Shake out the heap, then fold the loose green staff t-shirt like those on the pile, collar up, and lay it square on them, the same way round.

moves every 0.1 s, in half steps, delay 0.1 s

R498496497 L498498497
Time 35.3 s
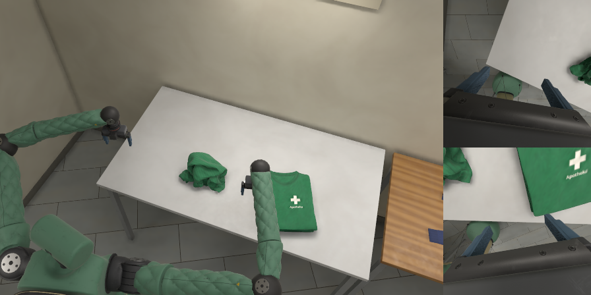C553 R547885470500600500600500491110e543834343 L375879540500600500600500491110e255841503

B502497498
B507490492
B513480483
L506500501 B519471476
B523464471
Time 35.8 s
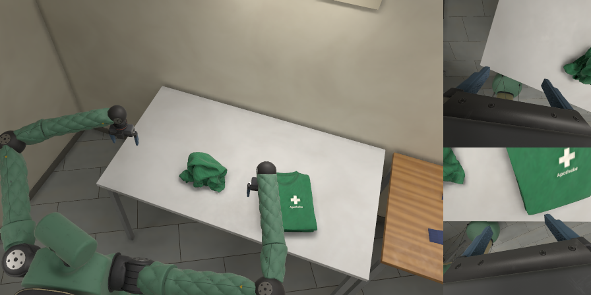C553 R560884465500600500599500486110e551835339 L391879543500600500599500486110e271841513

B527457465
B529454462
B529453461
B527456464
B525461468
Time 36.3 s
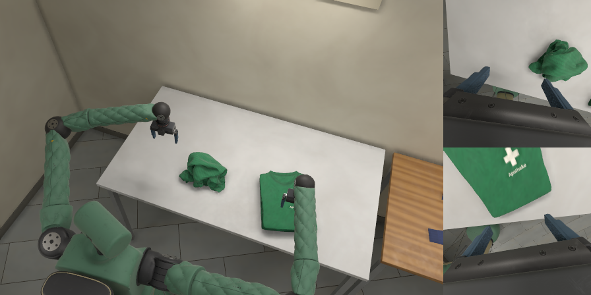C553 R597886450499600500597501474110e569834327 L439879548499600500597500474110e309841531

L490494498 B522466471
B516475479
B510484487
hold
hold
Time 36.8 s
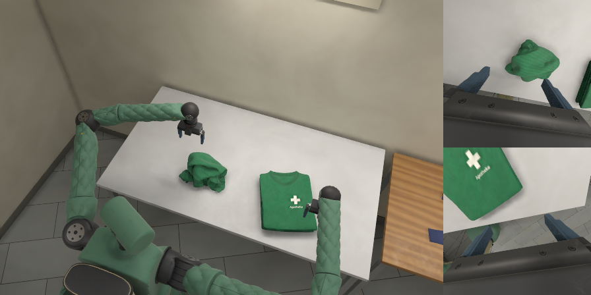C553 R618885438499600500594501466110e582834315 L468879548500600500594500466110e341841543

hold
hold
hold
R483504509 L498502496
R457502520 L486502492
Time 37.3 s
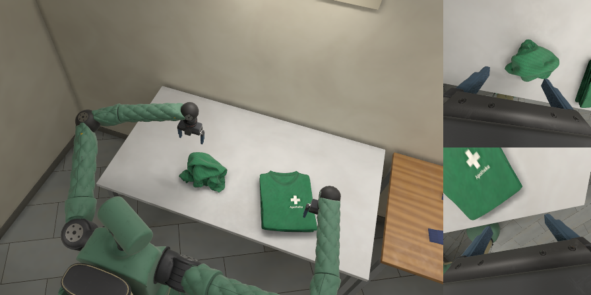C553 R617885438500600500594500466110e582835316 L468879548500600500594500466110e342841543

R433504531 L474506490
R419506540 L471510487
R418510544 L474510487
R421514544e529526549 L478510485
R421514544e526518549 L478512485
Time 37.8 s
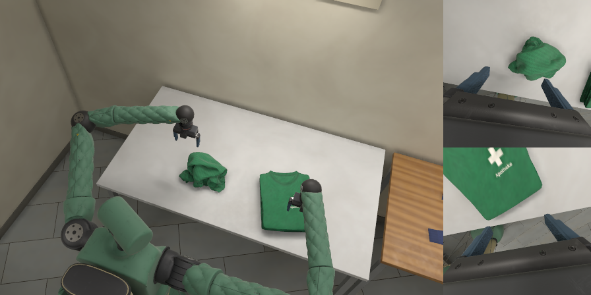C553 R598888448500600500594500466110e586838321 L462882545500600500594500466110e337842543

R415512544e522504553 L475512485
R415510544e513480556 L474510487
R415510544e505456559 L474510484
R415512544e498440564 L474510487
R415512544 L475510485
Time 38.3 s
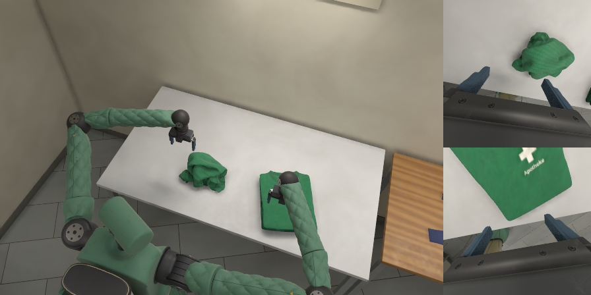C553 R574893462500600499594500466110e589831337 L455886541500600500594500466110e330845542

R417512545 L475512485
R417512545 L475512485
R417512545 L475510485
R417510545 L475510485
R417510545 L475510485
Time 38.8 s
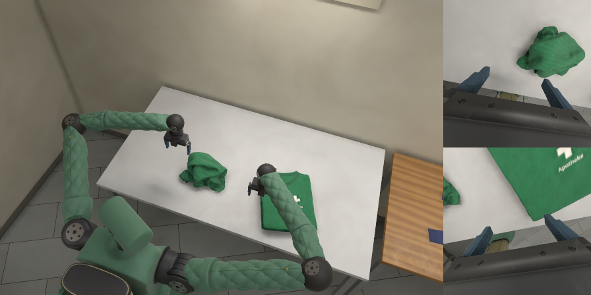C553 R552897475500600499594500466110e585813356 L449890538500600500594500466110e324847542

R417510545 L475510485
R418510544 L475510485
R417512545 L475510485e486506498
R415512547 L475510485
R417510545 L475510485
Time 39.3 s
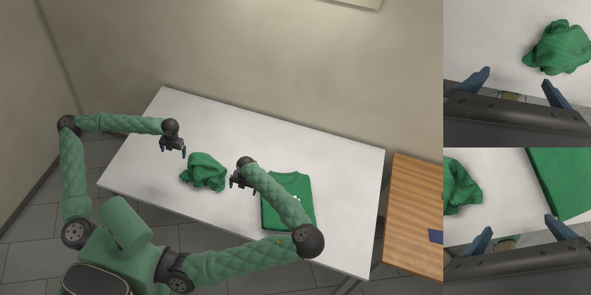C553 R530901487500600499594500466110e577799379 L443893534500600500594500466110e318848540

R415512547e478488603 L475512485
R419512545e495514599 L476510488
R421512544e502530600 L475510485
R421512544e500534599 L477510484
R435510535e501536581 L481508488
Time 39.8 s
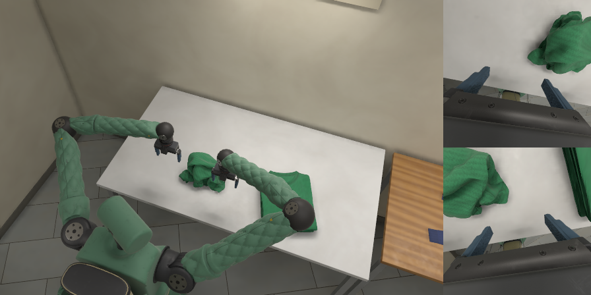C553 R509904499500600499594500466110e573799399 L438897531500600500594500466110e313850539

R457504523e496522557 L486504492
R478500509 L493500493
hold
hold
hold
